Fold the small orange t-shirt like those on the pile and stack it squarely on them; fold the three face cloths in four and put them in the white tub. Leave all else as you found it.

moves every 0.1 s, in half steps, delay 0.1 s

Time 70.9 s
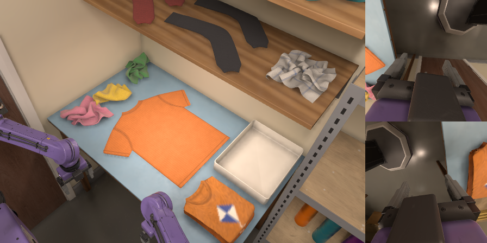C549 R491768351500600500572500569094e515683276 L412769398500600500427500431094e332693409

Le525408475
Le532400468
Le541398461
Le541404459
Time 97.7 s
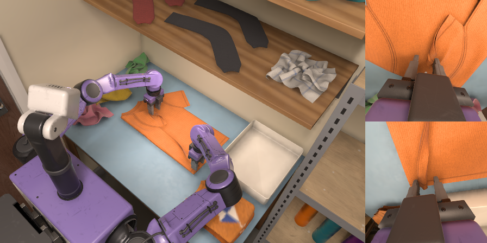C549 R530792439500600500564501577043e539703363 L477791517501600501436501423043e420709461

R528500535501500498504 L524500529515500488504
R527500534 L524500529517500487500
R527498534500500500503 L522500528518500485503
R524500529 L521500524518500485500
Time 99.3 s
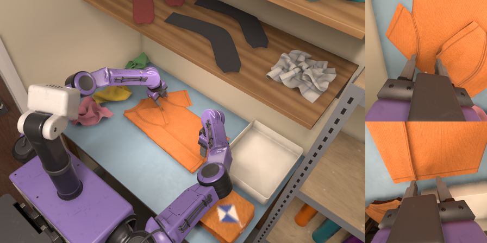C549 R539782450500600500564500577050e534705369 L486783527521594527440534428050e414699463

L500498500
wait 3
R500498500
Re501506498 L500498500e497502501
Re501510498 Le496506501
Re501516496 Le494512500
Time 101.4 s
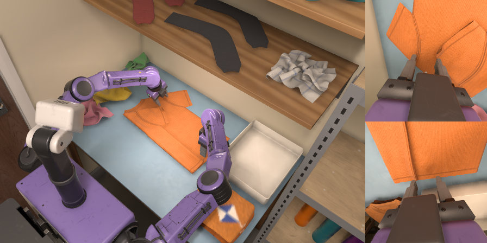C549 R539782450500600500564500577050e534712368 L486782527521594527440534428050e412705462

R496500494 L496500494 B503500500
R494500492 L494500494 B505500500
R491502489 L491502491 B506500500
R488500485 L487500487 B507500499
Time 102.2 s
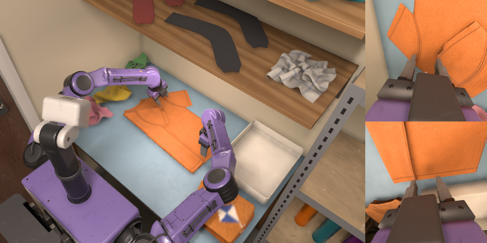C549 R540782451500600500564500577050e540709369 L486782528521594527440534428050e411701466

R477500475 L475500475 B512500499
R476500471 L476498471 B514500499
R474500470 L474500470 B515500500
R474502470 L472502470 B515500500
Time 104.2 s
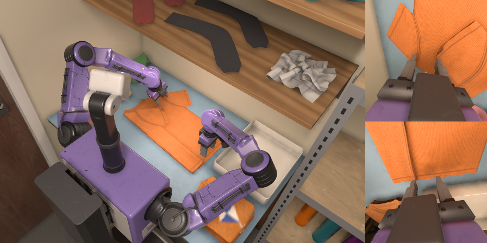C549 R539782450500600500564500577050e567698377 L485782527521594527440535428050e413681484

R477498475 L477500475 B512500500
R480500477 L480500477 B510500500
R482500477 L482500479e483492494 B509500500
R484500480 L482500479 B508500500
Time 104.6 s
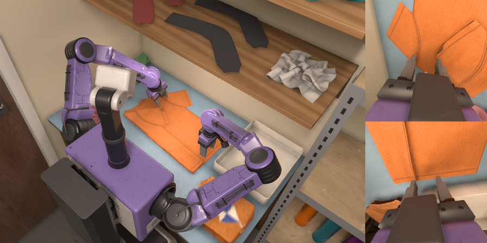C549 R539782450500600500564500577050e570696379 L485782527521594527440534428050e413678486

R486500485 L484498484 B507500500
R487500487 L488500485 B506500500
R491500491 L491500489 B505500500
R494500492e504504495 L494500492
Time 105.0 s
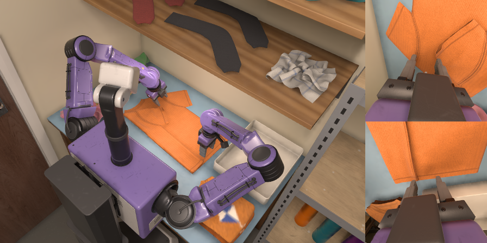C549 R539782450500600500564500577050e572695380 L485782527521594527440534428050e413677487

R496500494 L496500494 B501500500
hold
hold
hold
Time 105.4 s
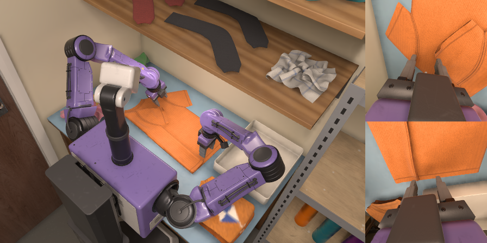C549 R538782449500600500564500577050e573696380 L484782526521594527440534428050e413677487

R504500506 L505498504
R511498510500500500497 L510498508497500503497
R524496523500502500500 L521496518494500504500
R535494535 L532494525491500508500
R545494547500504500500 L543494535486500510500
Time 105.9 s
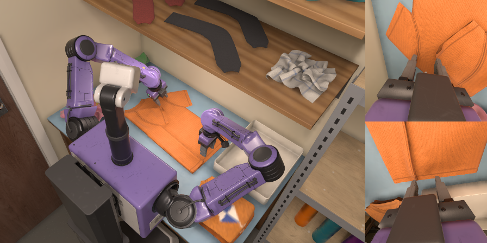C549 R540782452500600500564500577047e572696381 L486782528520595525440532427047e415679488

R552494553500504500495 L549494542484500511495
R555496556502504501500e497522527 L554496546483500513500
R553498556502504501500e497524528 L556496548483500513500
R553500556502504501500e494524530 L557498551483502513500
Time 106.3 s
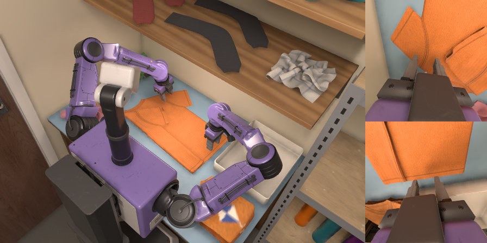C549 R548781460500600499566500575042e572699385 L494781535513598517438522425042e423686493

R551502555e491522533 L558502553483502513500
R551510557501502498500e489528539 L561510558484500511500
R550516559 L563518563485500512500
R544528551 L559528558485500512500
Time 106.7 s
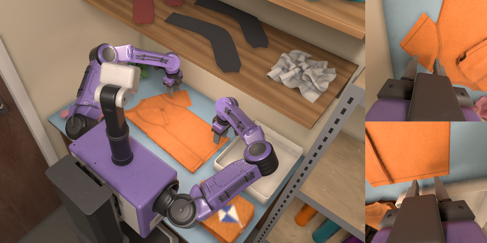C549 R556782469500600500567500574042e570703391 L503782543506600508436510423042e437697497

R537534542 L549536548486500510500
R523542527 L530544529489500507500
R512546515 L516546516
R505542504 L504542506
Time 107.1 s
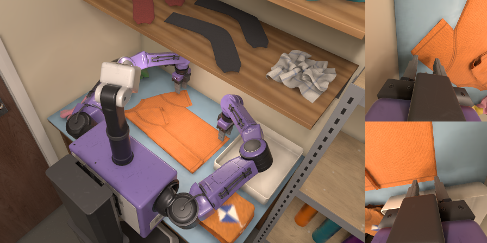C549 R561787475500600500567500574042e569708396 L510787550500600500436500423042e450712496

R502534501 L501532503
R500522500 L500522500
hold
hold
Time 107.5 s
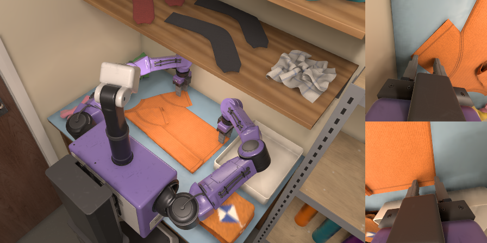C549 R562792475500600500567500574042e568710397 L510792551500600500436500423042e451715496

hold
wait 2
R500502500 L500502500
R500504500 L500504500
R500506500 L500506500
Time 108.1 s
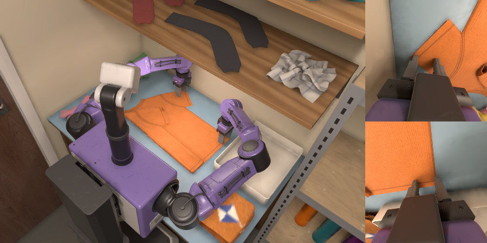C549 R562793475500600500567500574042e569710397 L510793551500600500436500423042e451715496

R500508500 L500508500
R500508500 L500508500
R501510498500500500497 L500510500500500500497
R501510498 L500510500
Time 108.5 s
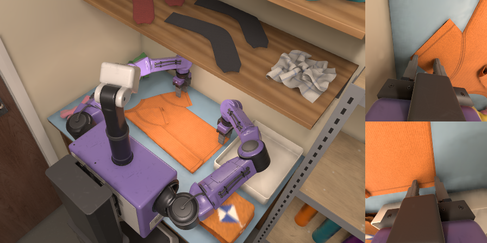C549 R562794475500600500567500574041e568711397 L510794551500600500436500423042e451716496

R500510500 L500508500
R500508500
hold
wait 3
R500506500500500500494 L500506500500500500494
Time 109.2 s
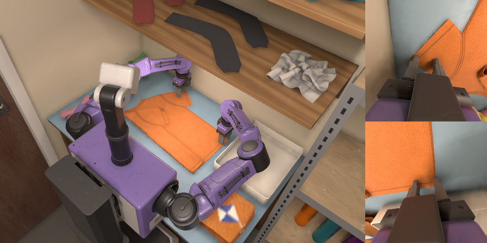C549 R562794475500600500567500574039e568711397 L510794551500600500436500423039e451716496

R499506497 L499506497
R497508495500500500490 L497508497499500502495
R496508494 L496508494
R496506494500500500495 L496508494499500502495
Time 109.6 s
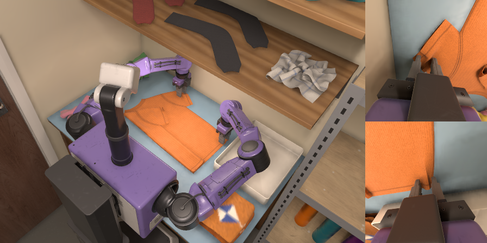C549 R561794475500600500567500574028e569710397 L510794550500600500436500423028e451715496

R494506494 L494508494
R496508494500500500495 L494506494500500500496
R496508494 L494508494
R496506494499500502496 L494508494500500500494
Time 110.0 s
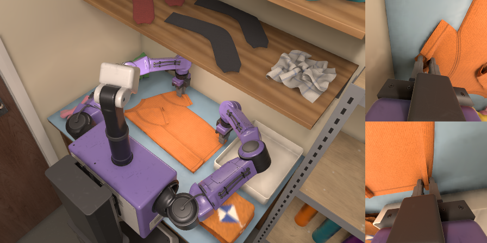C549 R561794474500600500567499574018e569710396 L509794550500600501436501423019e449713497

R494506494 L494508494
R496508494500500500495 L494506494499500502496
R496508494 L494506494
R496508494500500500497 L494508494497500501497
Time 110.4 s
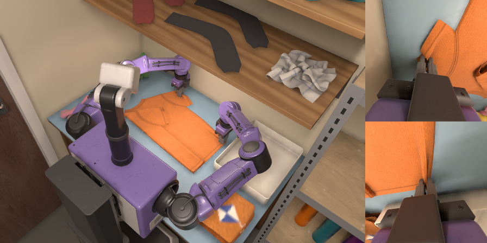C549 R560794473500600501567499574009e569709395 L508794549500600501436501423009e448711497

R494508494 L494508494
R496508494 L496508494
R497508495
hold
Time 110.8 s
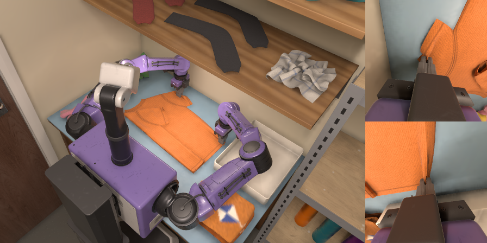C549 R559794472500600501567499574005e569709395 L508794548500600500436500423004e447711497

hold
hold
hold
hold
hold
R501506498
hold
R501508498
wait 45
R500504500 L497506497
R499502497 L496502494
R499496497 L491492491
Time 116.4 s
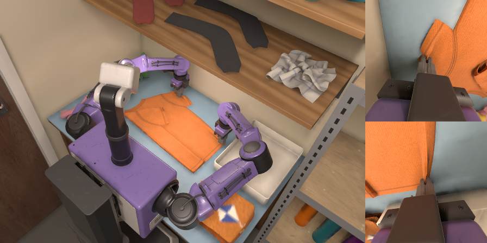C549 R559794472500600501567499574005e569708395 L507794548500600500436500423004e447710497

R499490497 L487482487
R497486495 L483470482500500500500
R496482494 L480462478
R494484494 L479460476
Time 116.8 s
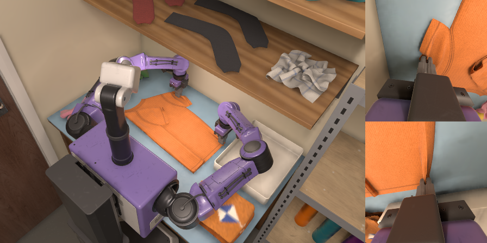C549 R559793472500600500567500574005e570707394 L506791546500600500436500423004e443705497

R494486494 L477460475
R494488494 L475462473
R494488494 L473462472
R492490491 L472462470
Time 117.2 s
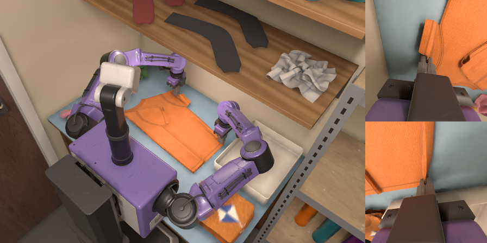C549 R558790471500600500567500574005e570705393 L502785542500600500436500423004e438697496

R491490491 L472464470
R491492491 L472466470
R492492491 L472466470
R492492491 L470464469
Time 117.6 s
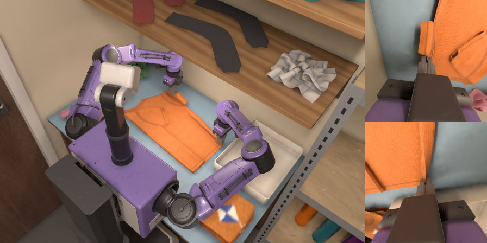C549 R556789469500600500567500574005e570704392 L498779537500600500436500423004e432691495

R491492491 L468464468
R489492488 L468464468
R489492488 L469466466
R489492488 L469472466e458476488
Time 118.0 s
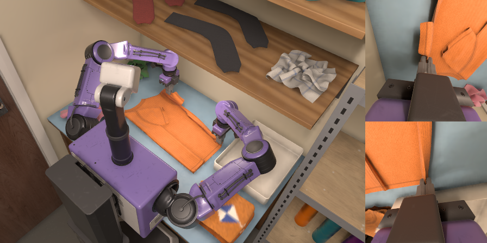C549 R555788468500600501567500574005e570702391 L493774532500600500436500423004e425685493

R491494491 L469478466
R491498491 L468490468
R489502490 L468502468
R491504491 L469514466
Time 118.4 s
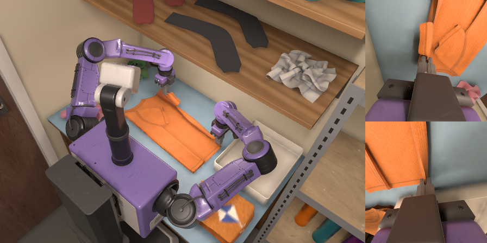C549 R553787466500600501567500574005e570701390 L488771527500600500436500423004e419682491

R491506491 L469524466
R491508491 L469530466
R491508491 L469536466
R492508491 L468536468
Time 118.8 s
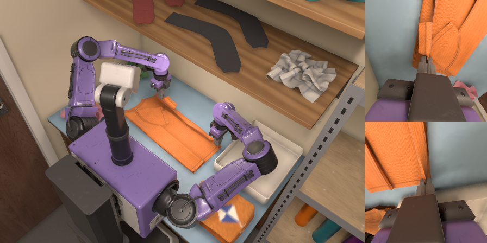C549 R552788465500600500567500574005e570701389 L483774522500600500436500423004e415681490

R492508491e505506497 L468534468
R492508491 L468532468
R492510491 L471532467
R492510491 L471532467e479504499
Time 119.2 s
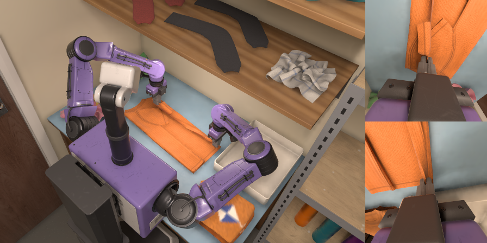C549 R551789464500600500567500574005e571702389 L478780517500600500436500423004e412681490

R492510491 L470534469
R492510491 L472534470
R492510491 L472534472
R492510493 L473532472
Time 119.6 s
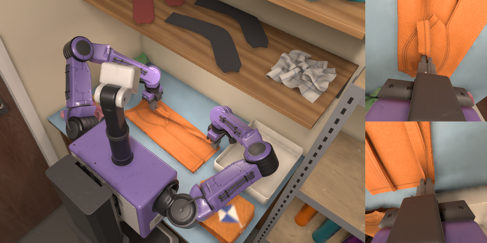C549 R549791462500600500567500574005e571702388 L474785512500600500436500423004e409681490

R494508494 L477528475
R496506494 L481522481
R497506497 L487516487
R499504497
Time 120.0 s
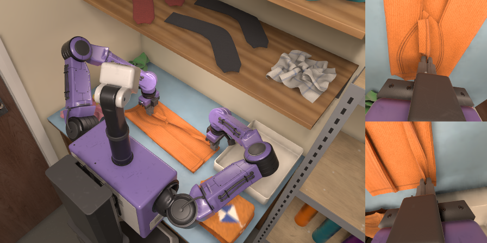C549 R549792461500600500567500574005e571702388 L471789508500600500436500423004e408681489

hold
hold
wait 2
R497500497 L497498497
R496498494500500500526 L496498494500500500526
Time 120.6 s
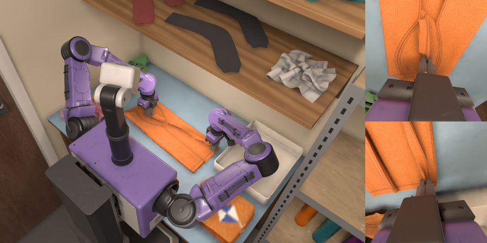C549 R548792461500600500567500574005e571702388 L470790508500600500436500423004e408681489

R489496488 L489496488
R485494482500500500523 L485496482500500500526
R480494477 L479496476
R475496473500500500504 L473498472500500500504
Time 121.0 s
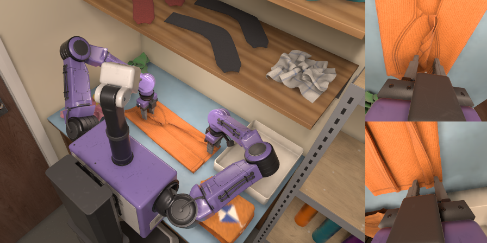C549 R547792459500600500567500574039e572701387 L468790506500600500436500423039e406680488

R470498469 L470498469
R469500466498500499504e502490488 L467498466500500500504e471492486
R469500466 L467500466e471492486
R470500469500500500503 L469500466500500500503e473492487
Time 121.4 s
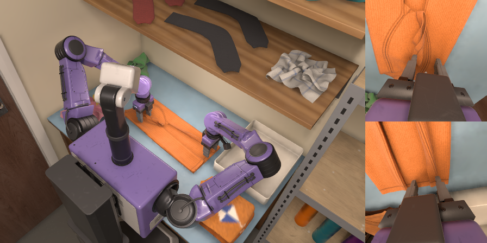C549 R542791454500600500567500574047e572699385 L464789501500600500436500423047e402679486

R473498474 L473500472e479494489
R478498478 L478498478
R485492482 L484492484
R488484485 L487484487
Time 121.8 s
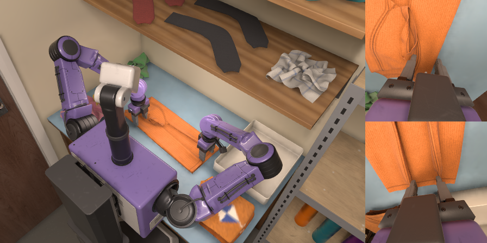C549 R538791450500600501567499574050e572697383 L460789497501600500436501423050e398677484

R491472489 L491474489
R491462491 L491464491
R494456494 L492460493
R496456494 L495460496
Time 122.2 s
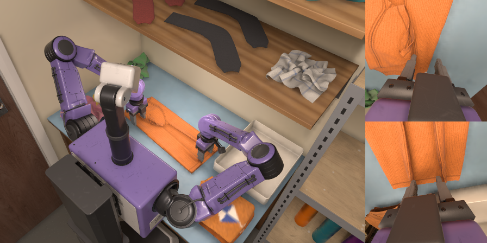C549 R537787449500600501567499574050e571694381 L458785495500600500436500423050e395675480

R497464497 L497468497
R499474497 L501476498
hold
R500492500 L500492500
